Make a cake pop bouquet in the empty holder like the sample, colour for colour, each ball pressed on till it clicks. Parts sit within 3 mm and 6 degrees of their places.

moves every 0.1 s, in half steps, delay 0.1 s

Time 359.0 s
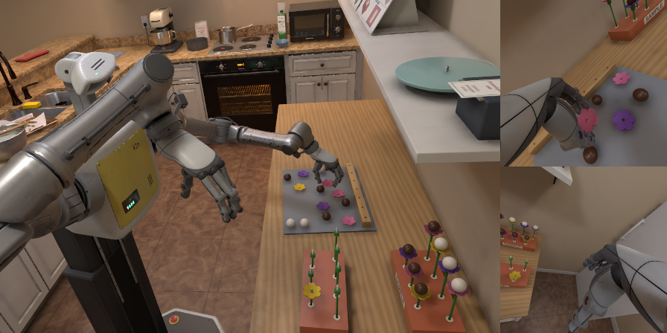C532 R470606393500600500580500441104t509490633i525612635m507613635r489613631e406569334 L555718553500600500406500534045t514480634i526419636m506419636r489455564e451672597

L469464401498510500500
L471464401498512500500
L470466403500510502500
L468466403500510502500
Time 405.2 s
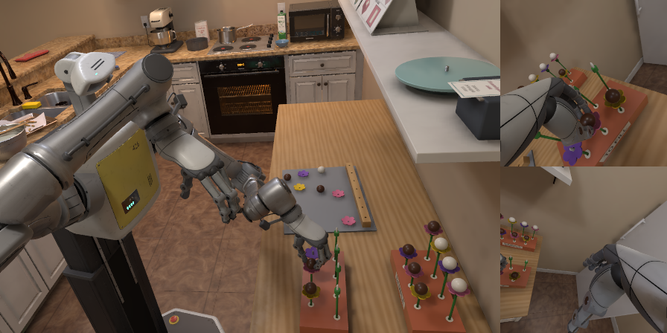C532 R470606393500600500581500441104t509490633i525612635m507613635r489613631e406569334 L524706441499600502413499549021t515470634i526431635m506433635r489453560e478689532

L500514496504500502500m500503499r500501502
L500508498t501494499r500501503
L500502502502500500500
Lr500501502
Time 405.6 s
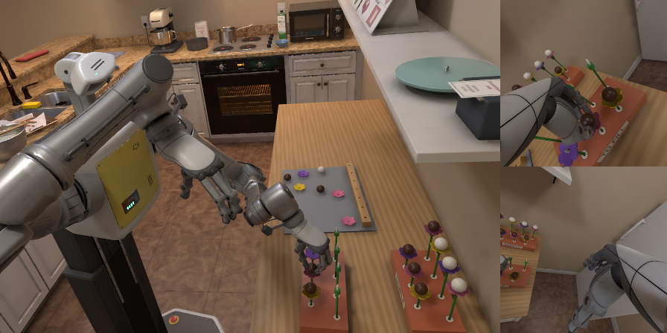C532 R470606393500600500581500441104t509490633i525612635m507613635r489613631e406569334 L524709440497600504413496549023t515471635i526431636m506432635r489455563e479689530

L498496502t501494499
Lt501496499i500502499m500502499
L498500502t500498500i500501500m500501500
L500500502t500501500i500499500m500499500r500499499
L500500502
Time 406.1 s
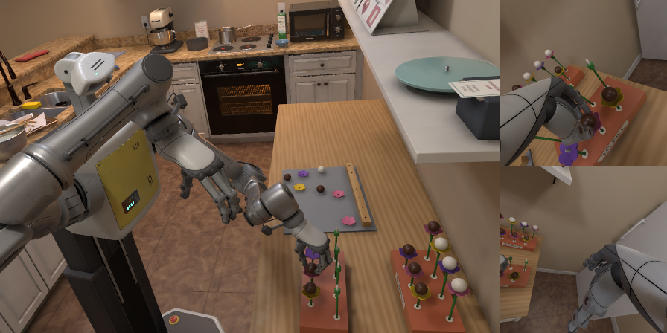C532 R470606393500600500581500441104t509490633i525612635m507613635r489613631e406569334 L524709440497600505413495549024t515472635i526431636m506432636r489455564e479689530

Li500499500m500499500
Lt500501500i500499500m500499500
L498496502t500503500i500496500m500497500
L498482502t499506500i500493500m500491500r500501503
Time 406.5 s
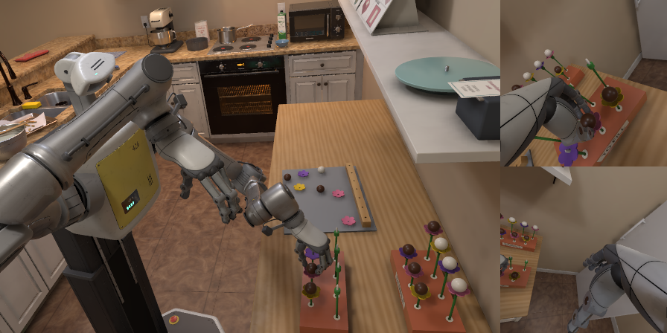C532 R470606393500600500581500441104t509490633i525612635m507613635r489613631e406569334 L524709440497600505413495549027t515473635i526429636m506430636r489454563e479689530

L498466504t499507499i500491500m500489500r500502505
L497460512t499504499m500492500r500501505
L494464524r500501504
L490470549r500501503
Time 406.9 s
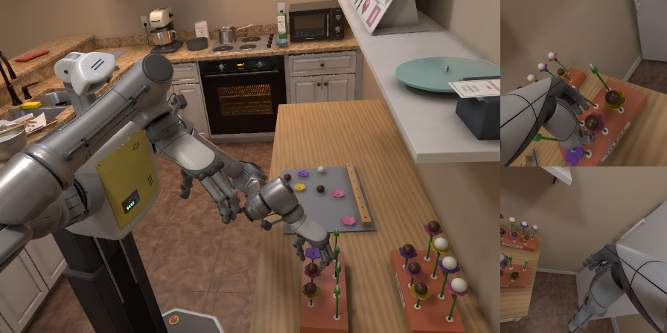C532 R470606393500600500581500441104t509490633i525612635m507613635r489613631e406569334 L524703441498600505413496549043t514479634i526420636m506420636r489456568e480687529

L485478575e495498562
L482484591e487500579
L479488599r500500501
L479492605t500499500
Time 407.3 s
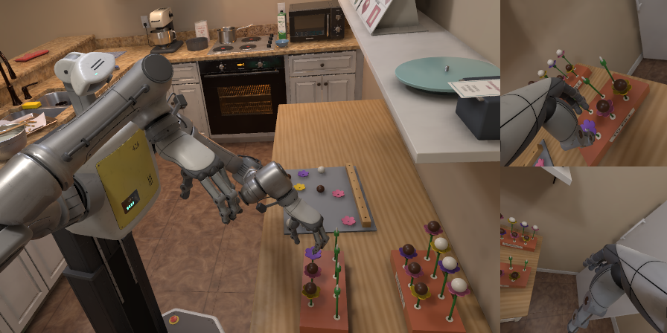C532 R470606393500600500581500441104t509490633i525612635m507613635r489613631e406569334 L520698457498600504413496549044t514479634i526419636m506419636r489457571e477687546

L483494607
L489498607
L494504610
L504510611
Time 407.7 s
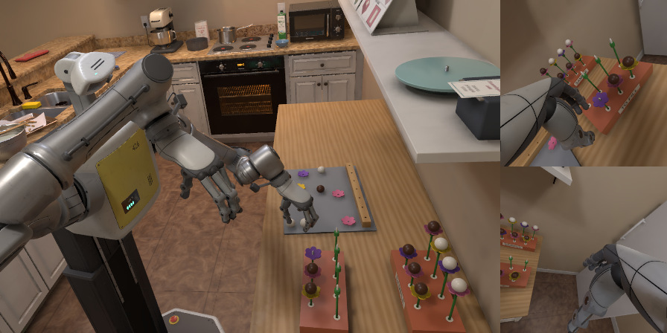C532 R470606393500600500581500441104t509490633i525612635m507613635r489613631e406569334 L517697477498600504413496549043t514479634i526419636m506419636r489457571e471687562

L513514608
L521520602500500500500
L527524601
L534526597500498500500
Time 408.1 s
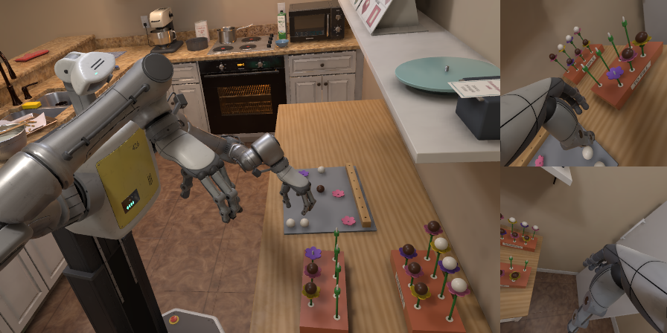C532 R470606393500600500581500441104t509490633i525612635m507613635r489613631e406569334 L520701503497600504413496549043t514478634i526419636m506419636r489457571e455681586

L540530596500496500500
L542532594500488498500
L542530592500480498500i500501500
L540530594500474498500
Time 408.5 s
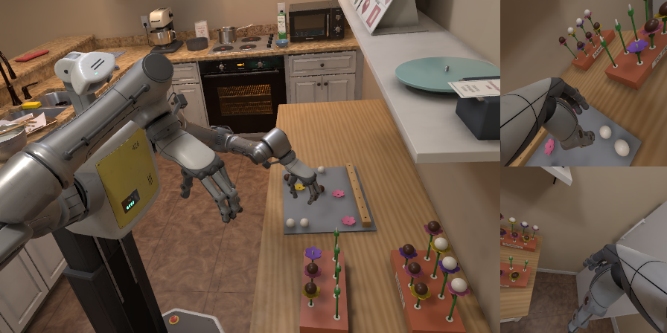C532 R470606393500600500581500441104t509490633i525612635m507613635r489613631e406569334 L529708524497600503410496544043t514478634i526419636m506419636r489457571e447677595

L540532592500470496500
L542532592500468496500
L542530592498466496500
L542532592498466496500
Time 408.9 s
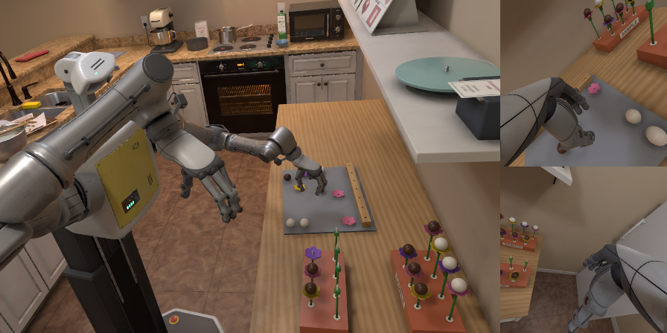C532 R470606393500600500581500441104t509490633i525612635m507613635r489613631e406569334 L538715544498600502403497524042t514478634i526420636m506419636r489457571e441678597

L540532590500468496500
L539530588500470498500
L535528581500474498500
L529520563500480496500
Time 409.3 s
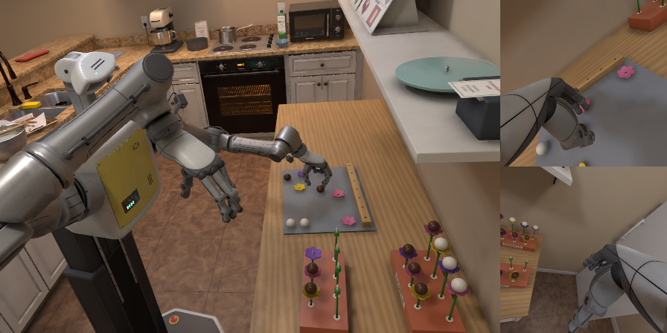C532 R470606393500600500581500441104t509490633i525612635m507613635r489613631e406569334 L547722564499600500400499501042t514478634i526420636m506419636r489457571e440680596

L518514542502486498500
L508506519
hold
L498496496500500498500
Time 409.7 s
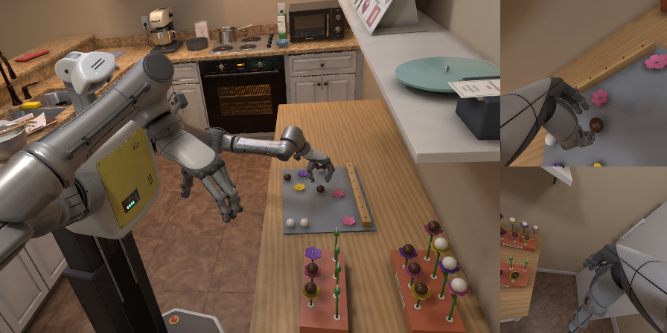C532 R470606393500600500581500441104t509490633i525612635m507613635r489613631e406569334 L551725572499600500400499493042t514478634i526420636m506419636r489457571e441680596

hold
L498500498
L498510498
L500520496
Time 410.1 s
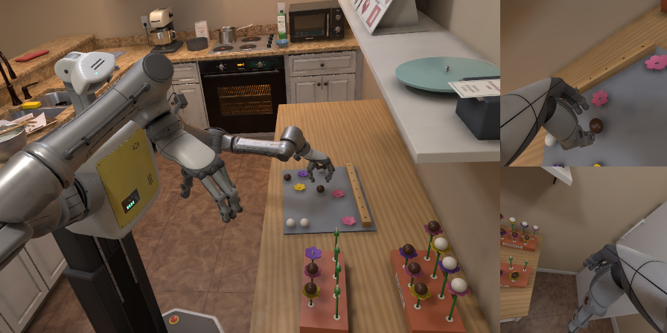C532 R470606393500600500581500441104t509490633i525612635m507613635r489613631e406569334 L551725572500600500400500493042t514478634i526420636m506419636r489457571e441681595

L500526496
L498528498
L498528498
L498522498
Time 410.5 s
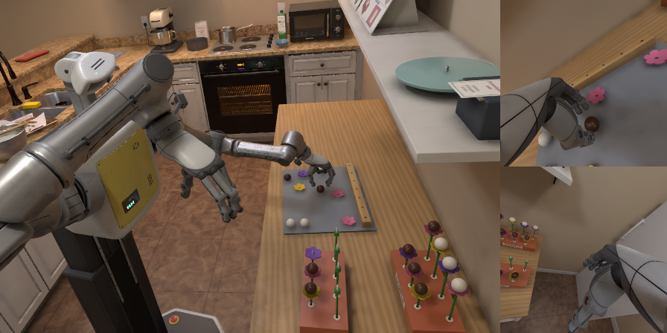C532 R470606393500600500581500441104t509490633i525612635m507613635r489613631e406569334 L551731571500600500400500493042t514478634i526420636m506419636r489457571e440683593

L498510500
hold
hold
hold
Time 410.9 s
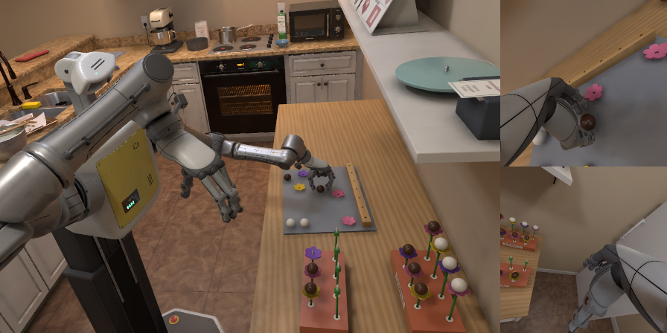C532 R470606393500600500581500441104t509490633i525612635m507613635r489613631e406569334 L551734571500600500400500493042t514478634i526420636m506419636r489457571e440684592

hold
hold
L498496496
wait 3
Lt500497500i500504500m501504500
Lt501496500i500506500m501506500
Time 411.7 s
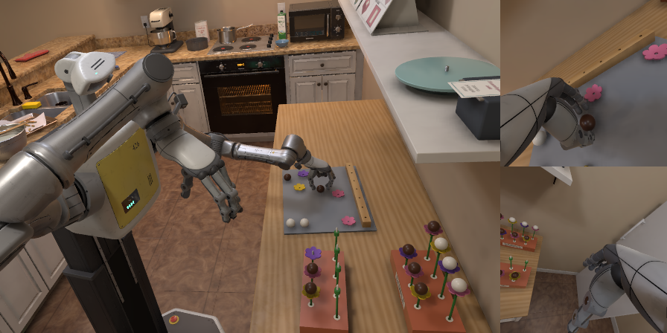C532 R470606393500600500581500441104t509490633i525612635m507613635r489613631e406569334 L551734571500600500400500493042t514478634i526420636m506419636r489457571e440684592

Lt501496500i500506500
Lt501496501i500506500m500506500
Li500506500m500506500
Lt501496500i500506500m500506500
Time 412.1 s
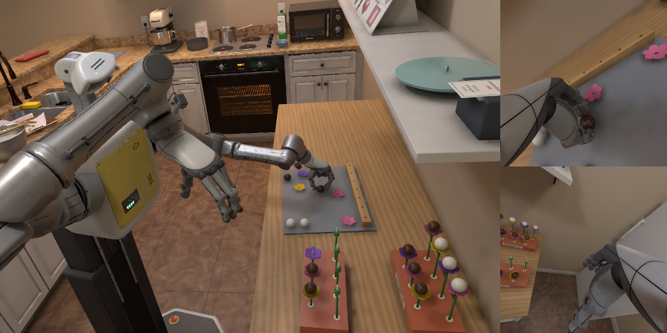C532 R470606393500600500581500441104t509490633i525612635m507613635r489613631e406569334 L551734571500600500400500493030t515473634i526428636m507427636r489457571e440684592

Lt501494500i500506500m500506500
Lt500498500i500506500m500501500
Lt501494499i499503499m499503499
Lt501487496i499504498m499505497r500499498
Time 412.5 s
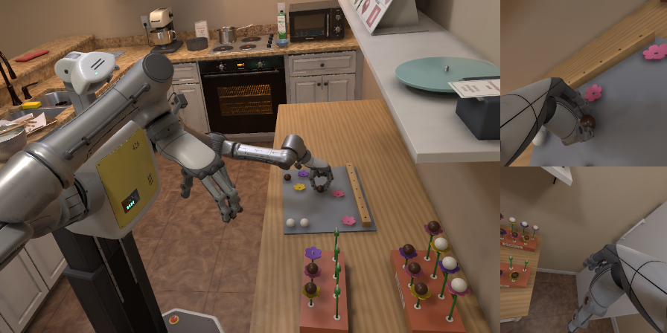C532 R470606393500600500581500441104t509490633i525612635m507613635r489613631e406569334 L551734571500600500400500493024t515473635i526434636m507431636r489457571e440684592

Lt502482495i498506497m499508496r500500497
Lt501487496i499506498m500506497r500500497
Lt501488497m500507498r500500497
Lt500489497r500500497
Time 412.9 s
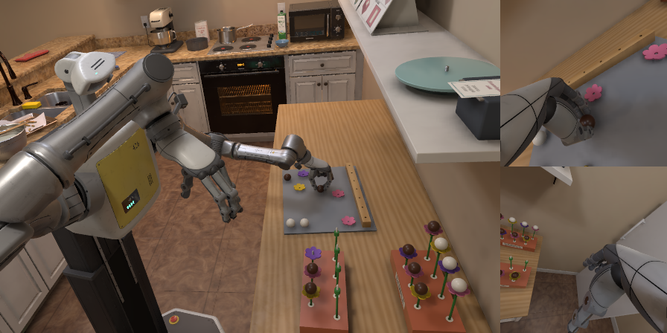C532 R470606393500600500581500441104t509490633i525612635m507613635r489613631e406569334 L551734571500600500400500493021t515470634i526433635m506431635r489457568e440684592

Lt500488497r500500497
Lt500488497r500500497
Lt500487497i499506498m500507497r500499497
L498490498t500487497r500499497
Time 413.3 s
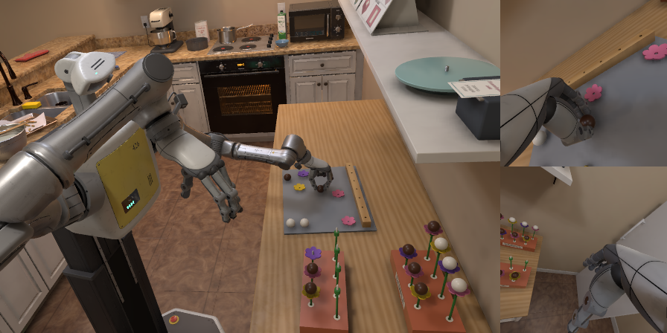C532 R470606393500600500581500441104t509490633i525612635m507613635r489613631e406569334 L551734571500600500400500493020t515469634i526434635m507432636r489456564e440684592

L496476498500502500500t500486496i499507498m500508497r500499497
L493464485500506500500t500485496r500499498
L489458463500508500500t500485496
L485460438500510500500t500485496i498507498r500498499
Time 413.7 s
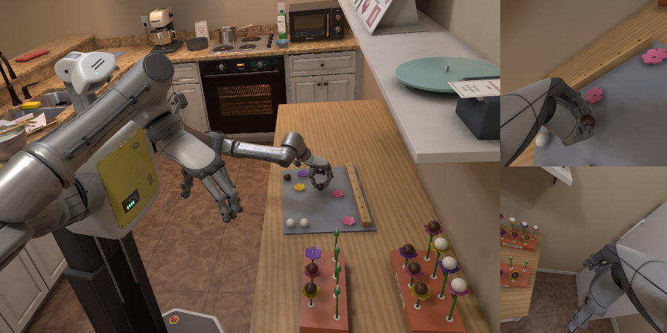C532 R470606393500600500581500441104t509490633i525612635m507613635r489613631e406569334 L551729569500600500400500496020t515469634i526434635m507432635r489455561e441682594

L481464420500512500500t500484496m500508497
L476468408500514500500t500483495i498508497m500509496
L474470401500514500500t500483495
L475470397500516500500t500483495e528506478
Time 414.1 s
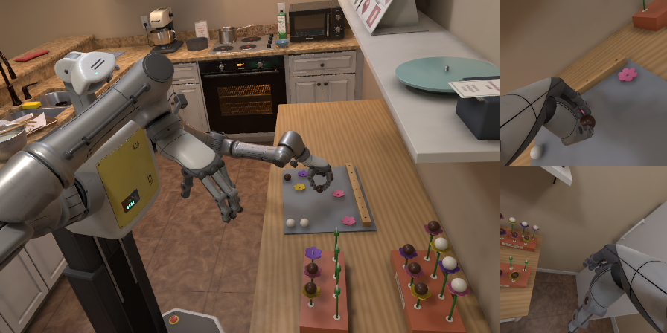C532 R470606393500600500581500441104t509490633i525612635m507613635r489613631e406569334 L548722554501600500400501504019t515469634i525434635m507432635r489453560e442684592

L473470393500516502500t500483495i499508498
L473472395500518502500t500483495m499508497
L473472393498518502500t500483495
L473472393498518500500t499483495
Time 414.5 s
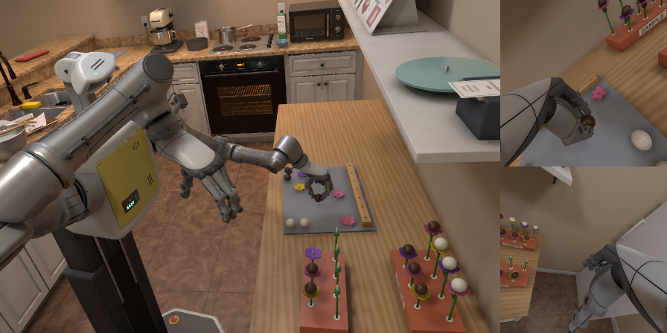C532 R470606393500600500581500441104t509490633i525612635m507613635r489613631e406569334 L542716528500600501402500517019t515469634i526435635m507432635r489453560e450686585

L473472393500518500500t499483495
L475472395500518500500t499483495
L473472393498518502500t499483495
L473472393498516502500t499483495
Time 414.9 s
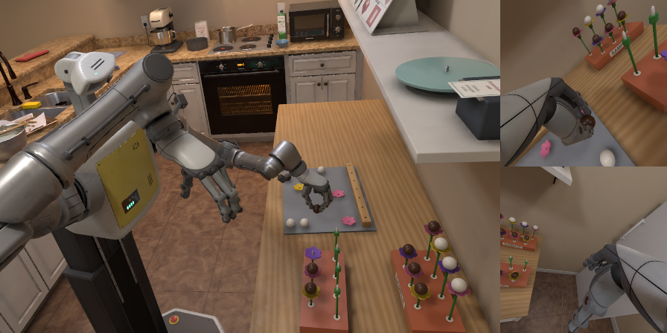C532 R470606393500600500581500441104t509490633i525612635m507613635r489613631e406569334 L538711508501600501404500528019t515469634i526435635m507432635r489453560e456688577

L473472393500516500500t499484495
L475472395500516500500t499484495
L475472395498514500500t499484495
L473472397498512500500t499484495
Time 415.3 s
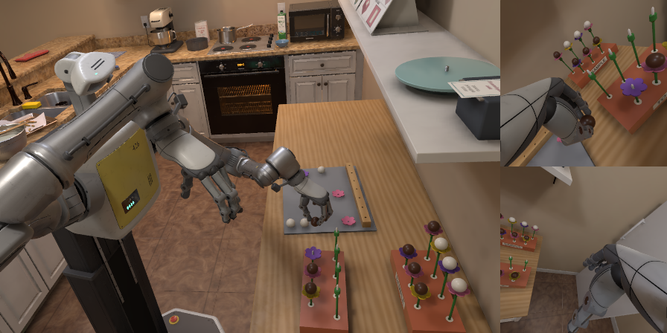C532 R470606393500600500581500441104t509490633i525612635m507613635r489613631e406569334 L532705482500600501409500541019t515469634i526435635m507432635r489453560e468690559

L474474401500512500500t498484496
L479476416500510500500t498484496
L483482438498508502500t498484495e526492454
L489490465498506502500t498483495
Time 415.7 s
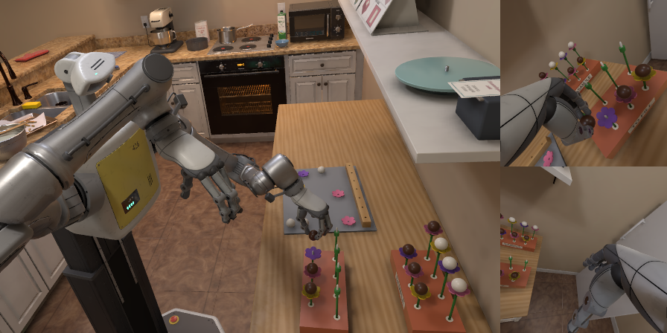C532 R470606393500600500581500441104t509490633i525612635m507613635r489613631e406569334 L528700462500600501412500548019t515469634i526435635m507432635r489453560e475690545

L495494488t498483495
Lt498483495
Lt498483495
Lt498483495
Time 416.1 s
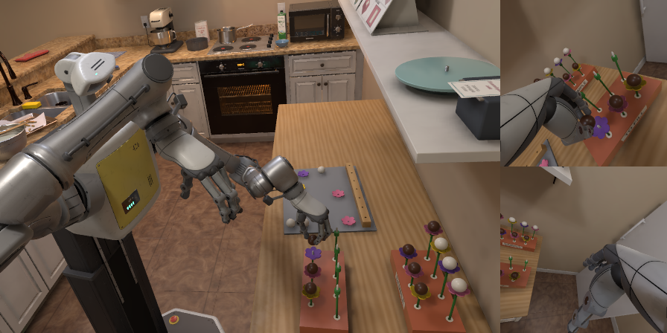C532 R470606393500600500581500441104t509490633i525612635m507613635r489613631e406569334 L527699459500600500413500550019t515469634i526435635m507432635r489453560e476689544

Lt498484495
Lt497484495
L498500504t497484495
Lt497483495
Lt497483495
L500498502t497483495
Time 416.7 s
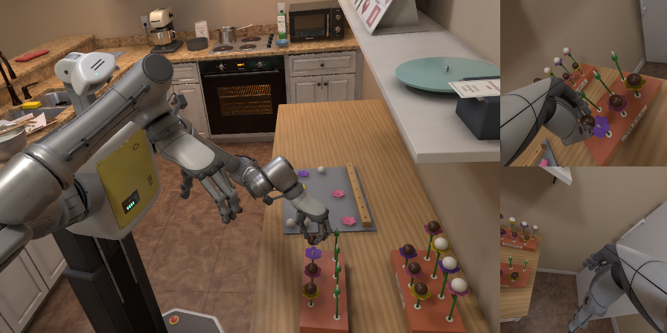C532 R470606393500600500581500441104t509490633i525612635m507613635r489613631e406569334 L527699459500600500413500550019t515469634i526435635m507432635r489453560e476690544

Lt497484495
L498500500t497484495
L496510496t497484495
L497520492t497484495
L497524492t497484495
